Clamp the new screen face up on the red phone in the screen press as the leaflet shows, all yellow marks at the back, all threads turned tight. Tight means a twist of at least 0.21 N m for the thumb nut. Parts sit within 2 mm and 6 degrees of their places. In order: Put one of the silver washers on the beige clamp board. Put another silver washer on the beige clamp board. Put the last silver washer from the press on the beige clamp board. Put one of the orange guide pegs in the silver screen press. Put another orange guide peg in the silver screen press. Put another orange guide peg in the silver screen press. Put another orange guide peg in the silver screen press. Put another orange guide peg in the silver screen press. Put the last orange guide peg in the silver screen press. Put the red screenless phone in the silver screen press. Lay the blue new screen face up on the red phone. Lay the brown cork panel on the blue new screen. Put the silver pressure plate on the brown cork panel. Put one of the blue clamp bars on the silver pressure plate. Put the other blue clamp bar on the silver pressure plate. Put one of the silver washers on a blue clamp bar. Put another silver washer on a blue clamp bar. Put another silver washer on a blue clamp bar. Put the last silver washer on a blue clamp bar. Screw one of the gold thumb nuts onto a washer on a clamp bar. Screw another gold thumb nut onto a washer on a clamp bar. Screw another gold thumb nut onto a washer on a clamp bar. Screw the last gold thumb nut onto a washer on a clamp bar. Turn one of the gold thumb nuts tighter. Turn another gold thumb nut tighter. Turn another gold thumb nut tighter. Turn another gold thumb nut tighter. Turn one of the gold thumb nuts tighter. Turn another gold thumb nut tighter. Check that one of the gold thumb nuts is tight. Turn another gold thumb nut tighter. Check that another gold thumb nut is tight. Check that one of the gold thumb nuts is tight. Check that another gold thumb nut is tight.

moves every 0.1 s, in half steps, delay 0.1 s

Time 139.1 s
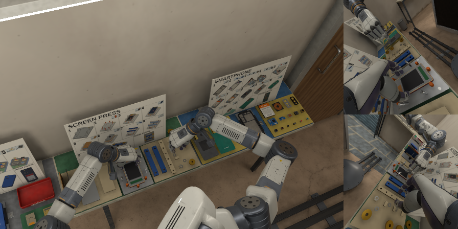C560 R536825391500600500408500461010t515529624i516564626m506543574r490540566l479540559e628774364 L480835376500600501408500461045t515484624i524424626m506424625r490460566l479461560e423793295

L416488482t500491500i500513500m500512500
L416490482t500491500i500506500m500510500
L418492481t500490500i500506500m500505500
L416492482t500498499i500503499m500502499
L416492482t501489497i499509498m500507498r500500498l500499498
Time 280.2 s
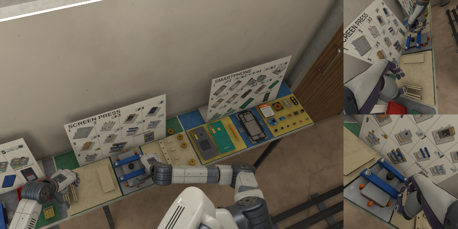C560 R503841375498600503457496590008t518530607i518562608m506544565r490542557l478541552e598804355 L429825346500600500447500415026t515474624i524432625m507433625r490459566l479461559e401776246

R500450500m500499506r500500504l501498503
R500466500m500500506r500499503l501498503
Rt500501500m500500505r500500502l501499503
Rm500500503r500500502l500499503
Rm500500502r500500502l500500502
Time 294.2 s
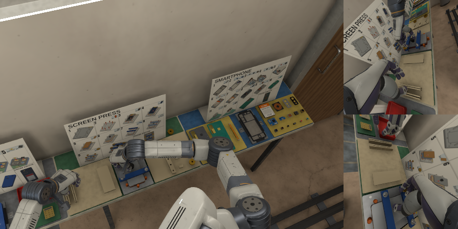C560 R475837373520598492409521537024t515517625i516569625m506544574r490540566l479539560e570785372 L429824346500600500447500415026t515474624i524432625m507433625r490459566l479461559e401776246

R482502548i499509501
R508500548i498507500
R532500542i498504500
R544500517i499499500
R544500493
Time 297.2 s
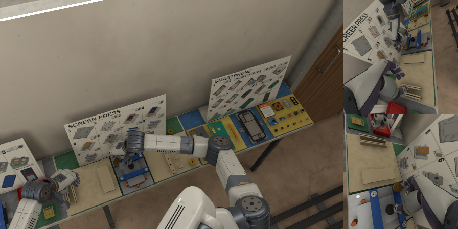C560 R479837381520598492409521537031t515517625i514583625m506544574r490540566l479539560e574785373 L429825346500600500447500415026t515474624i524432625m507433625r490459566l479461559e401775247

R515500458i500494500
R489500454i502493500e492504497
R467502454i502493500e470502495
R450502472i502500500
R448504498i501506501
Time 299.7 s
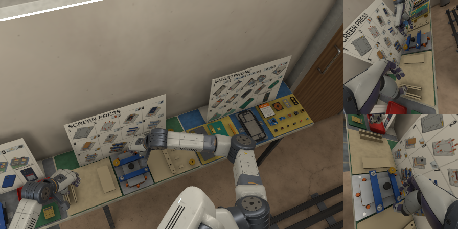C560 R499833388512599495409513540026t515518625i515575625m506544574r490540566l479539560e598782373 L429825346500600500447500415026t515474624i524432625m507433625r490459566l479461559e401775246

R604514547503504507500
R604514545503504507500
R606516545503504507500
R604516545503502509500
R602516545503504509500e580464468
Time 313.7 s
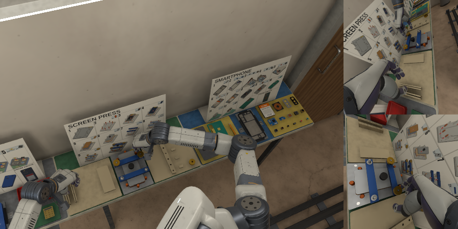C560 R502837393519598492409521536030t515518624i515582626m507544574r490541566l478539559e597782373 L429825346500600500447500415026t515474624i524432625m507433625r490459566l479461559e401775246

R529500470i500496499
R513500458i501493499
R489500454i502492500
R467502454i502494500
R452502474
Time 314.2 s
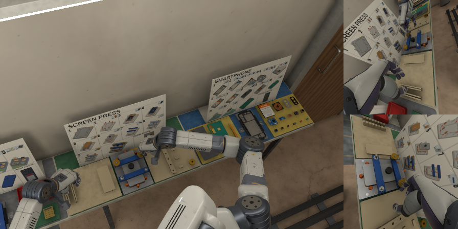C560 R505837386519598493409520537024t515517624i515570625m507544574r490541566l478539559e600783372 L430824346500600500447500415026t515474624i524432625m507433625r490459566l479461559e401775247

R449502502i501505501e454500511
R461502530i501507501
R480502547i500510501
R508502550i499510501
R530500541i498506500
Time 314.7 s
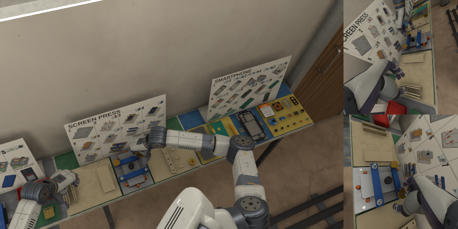C560 R498837390519598492409521536029t515518624i517580626m507544574r490541566l478539559e593783374 L429825346500600500447500415026t515474624i524432625m507433625r490459566l479461559e401775246

R544500517i498500500
R543500497i499498500
R528500488i499496500
Ri500493500
Ri501492500
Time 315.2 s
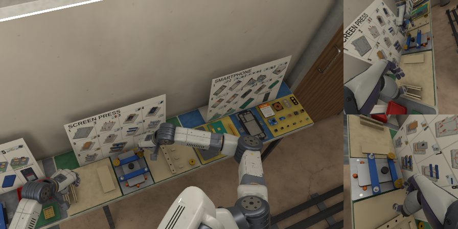C560 R506837392519598493409520537030t515517624i513581626m507544574r490541566l478539559e600782373 L429825346500600500447500415026t515474624i524432625m507433625r490459566l479461559e401775247

Ri502493500
Ri502493499
hold
R500500486
R501500468
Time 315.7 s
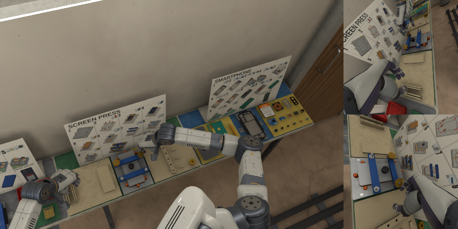C560 R506837391519598493409520537027t515517624i514574625m507544574r490541566l478539559e601782373 L429825346500600500447500415026t515474624i524432625m507433625r490459566l479461559e401775246

R493500456
R475502455i501502501
R458502473i501504501
R450502496i501506501
R458502524i500508501
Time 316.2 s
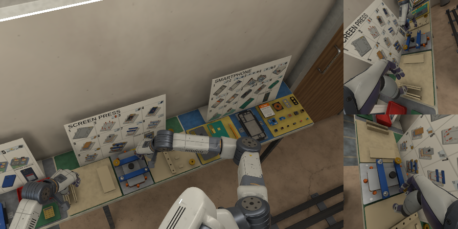C560 R501837384519598492409521536024t515518624i517570625m507544574r490541566l478539559e596784372 L429825346500600500447500415026t515474624i524432625m507433625r490459566l479461559e401775246

R475500541i500509501
R484500546i499510501
R489500543i499509501
R490500525i498503500
R492498509i498498500
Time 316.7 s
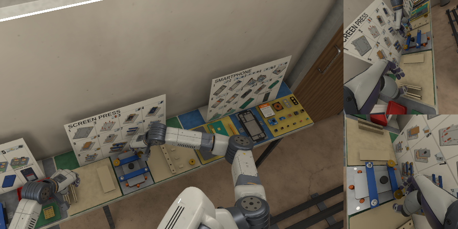C560 R497837392519598492409521536030t515518624i516581626m507544574r490541566l478539559e591783374 L429825346500600500447500415026t515474624i524432625m507433625r490459566l479461559e401775247

Ri499496499
hold
R500500500i500498500
hold
hold
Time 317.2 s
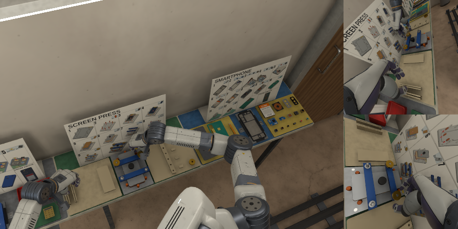C560 R496837392519598493409521537028t515517624i515576625m507544574r490541566l478539559e591783374 L429825346500600500447500415026t515474624i524432625m507433625r490459566l479461559e401775247

R500492500t500502500i500498500
R502478498t500501500i500499500e503486509
R508454499e512476512
R524444500e527472510
R559464497501498504500e568482495
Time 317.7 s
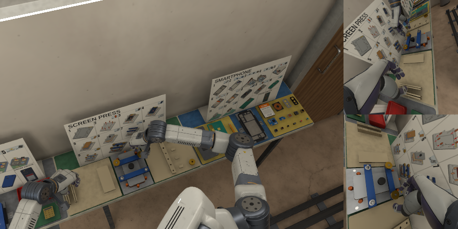C560 R498830392519598493409520537026t515518624i515575626m507544574r490541566l478539559e593779375 L429825346500600500447500415026t515474624i524432625m507433625r490459566l479461559e401776246

R595500491502496511500e609492477
R619526489502494512500
R625534490504494513500
R621536491502496511500
R617536490502496511500
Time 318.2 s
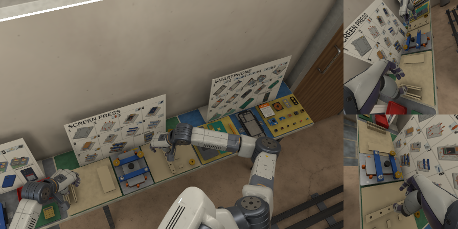C560 R524834390510599496406511533026t515518624i515575626m507544574r490541566l478539559e621777367 L429824346500600500447500415026t515474624i524432625m507433625r490459566l479461559e401776246

R617536490502496511500
R617536490504494511500
R607532491505496509500
R590528492503496509500
R566520494
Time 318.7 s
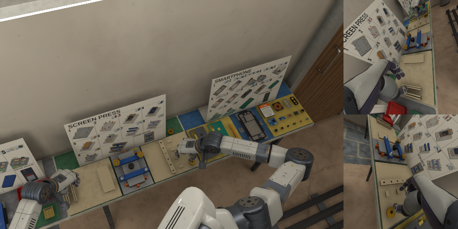C560 R549842388502600500405502530026t515518624i515575626m507544574r490541566l478539559e643767353 L429824346500600500447500415026t515474624i524432625m507433625r490459566l479461559e401776246

R543514499499498504500
R520508499
R512506500
R506502499
hold
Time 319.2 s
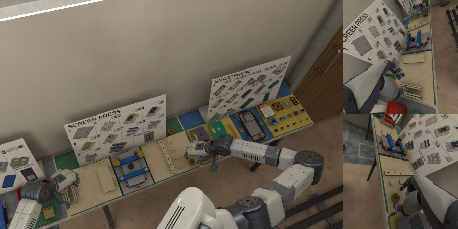C560 R556844388500600499404500529026t515518624i515575626m507544574r490541566l478539559e647764350 L429825346500600500447500415026t515474624i524432625m507433625r490459566l479461559e401776246

hold
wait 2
R498512500502500500500
R498522500
R498526498
R500518500
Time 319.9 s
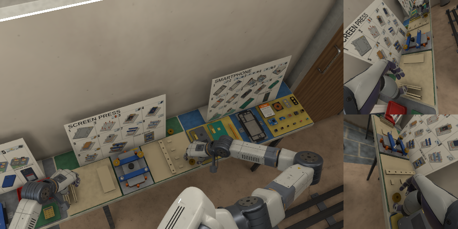C560 R555847388500600500404500529026t515518624i515575626m507544574r490541566l478539559e646766350 L429825346500600500447500415026t515474624i524432625m507433625r490459566l479461559e401776246

R500512500
R500508500
hold
hold
hold
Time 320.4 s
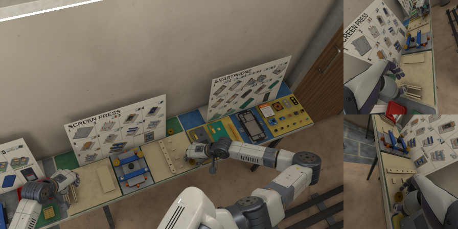C560 R555849388500600500404500529026t515518624i515575626m507544574r490541566l478539559e646767350 L429825346500600500447500415026t515474624i524432625m507433625r490459566l479461559e401776246

Rt500504500i500494500
hold
Rt500504500i500494500
Rt500504500i500494500
Rt500504500i500494500
Rt500504500i500494500
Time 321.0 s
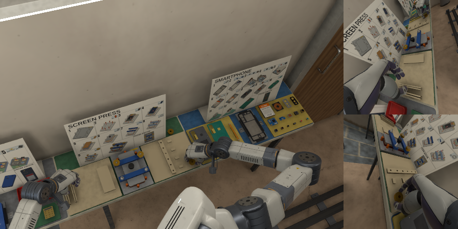C560 R555849388500600500404500529016t515524624i515567626m507544574r490541566l478539559e646767350 L429825346500600500447500415026t515474624i524432625m507433625r490459566l479461559e401776246

Rt500501500i500497499
Rt500505499i501493498m500500499r500500499l501500499
Rt501510498i502490497m500500497r500500497l501500497
Rt501512497i502489497
Rt501513497i502488497m500500497r500500497l501500497
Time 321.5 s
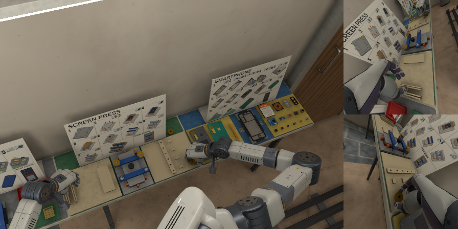C560 R555849388500600500404500529014t515525624i516564625m507544571r490540563l479539557e646767350 L429825346500600500447500415026t515474624i524432625m507433625r490459566l479461559e401776246

Rm500500497r500500497l501501498
Rm500500497l501501498
Rm500500497r500500497l500500498
hold
Rm500500497r500501497l500500498
R500494500
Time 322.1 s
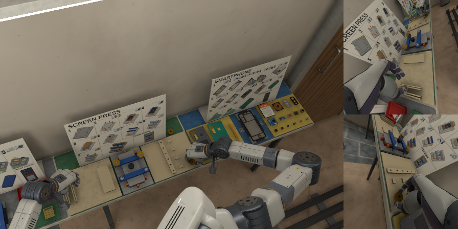C560 R555849388500600500404500529014t516525624i516564626m507544567r490540559l479539553e646767350 L429825346500600500447500415026t515474624i524432625m507433625r490459566l479461559e401776246

R500486500m500500497r500501498
R485478495m500501498r500501498l500501499
R454476486502502500500
R421474475
R398472469500504500500m500500499r499501499l500501499e450544532
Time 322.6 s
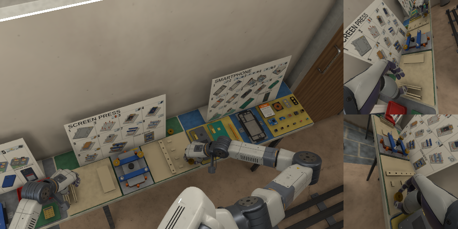C560 R550845386500600501405500530014t516525624i516564626m507545563r490542556l478541551e644769352 L429825346500600500447500415026t515474624i524432625m507433625r490459566l479461559e401776246

R388470468
R384468467500504500500
R384468465
R386468465500504500500
R386468465
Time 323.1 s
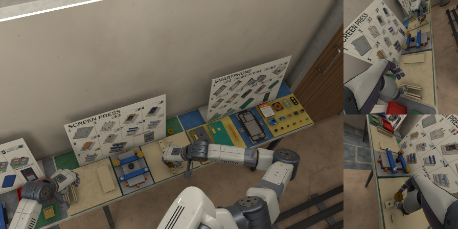C560 R524838378500600500405500532014t516525624i516564626m507545562r490543556l478542551e626782360 L429825346500600500447500415026t515474624i524432625m507433625r490459566l479461559e401775247

R386468465500504500500
R386470467
R386470465502504500500
R386470465502504502500e381524521
R386470465
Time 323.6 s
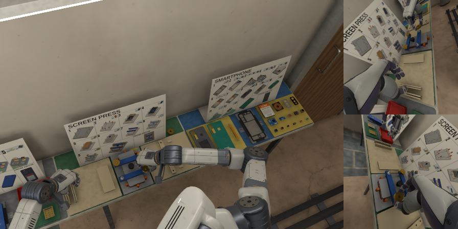C560 R496831370500600500406500535014t516525624i516564626m507545562r490543556l478542551e598792366 L429825346500600500447500415026t515474624i524432625m507433625r490459566l479461559e401775247

R400484470500502500500
R421506475500502500500
R452526484
R479530493
R496524499
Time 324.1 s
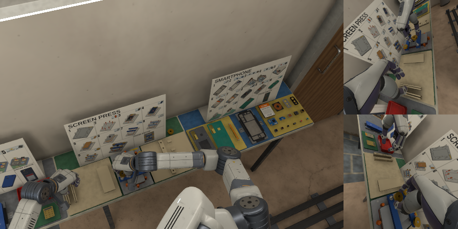C560 R477831364500600500407500537014t516525624i516564626m507545562r490543556l478542551e581795366 L429825346500600500447500415026t515474624i524432625m507433625r490459566l479461559e401776247

R502516500
R500508500
hold
hold
hold
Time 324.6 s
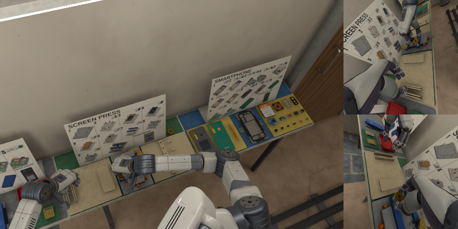C560 R476834364500600501407500537014t516525624i516564626m507545562r490543556l478542551e581796365 L429825346500600500447500415026t515474624i524432625m507433625r490459566l479461559e401776246

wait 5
R500502502
R500504502
R500508502
R500512500
R500514500
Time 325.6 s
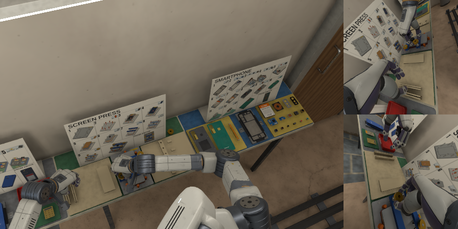C560 R476835364500600501407499537014t516525624i516564626m507545562r490543556l478542551e581797365 L429825346500600500447500415026t515474624i524432625m507433625r490459566l479461559e401776246

R500512498
R500512500
R500512500
R500510500
R500506500
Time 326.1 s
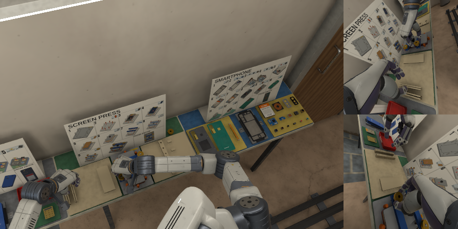C560 R476838364500600500407499537014t516525624i516564626m507545562r490543556l478542551e582798364 L429825346500600500447500415026t515474624i524432625m507433625r490459566l479461559e401776246

hold
hold
R500500500
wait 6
R500502500
hold
R500504500
hold
hold
R502502500499502496500t501509498i501491497
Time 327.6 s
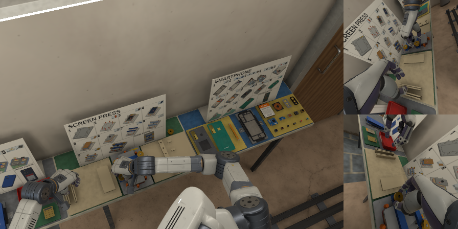C560 R477838364499600501407499537014t516525624i516564626m507545562r490543556l478542551e582798364 L429825346500600500447500415026t515474624i524432625m507433625r490459566l479461559e401776246

R504498499497502493500t500504499i500496499
R504496499494500489500t500499500i500501500
R506496499492500485500t500496500i500502500
R506494499491500480500t500494500i501503500
R507494497491500480500t500492500i501509499m500499505r500498503l500499501
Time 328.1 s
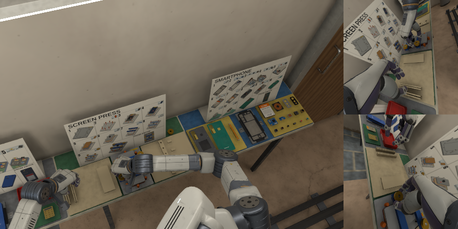C560 R477837363508600497408508537019t516524624i515570626m507545562r490543556l478542551e578796365 L429825346500600500447500415026t515474624i524432625m507433625r490459566l479461559e401776246

R505496497493500483500i500508499m500498507r500498506l501498505
R506496499494502485500t499497500i499506499m500498508r500499504l500499504
R518498511i499501499m499500506r500501505l501499506
R529500519i500498500m499501504r500500505
R541500511i500496500m500501503l501499504
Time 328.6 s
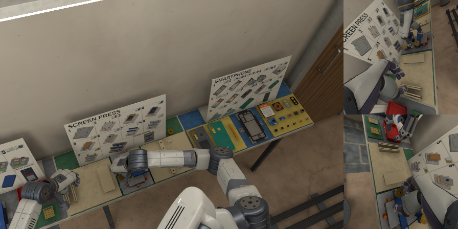C560 R481836364519598492410521537029t515517624i515580625m506543572r490541562l478539557e577794367 L429825346500600500447500415026t515474624i524432625m507433625r490459566l479461559e401776246

R544500493i500495500
R533500471i500494500m500500501r500499501
R515500456i501494500
R489500454
R467502456
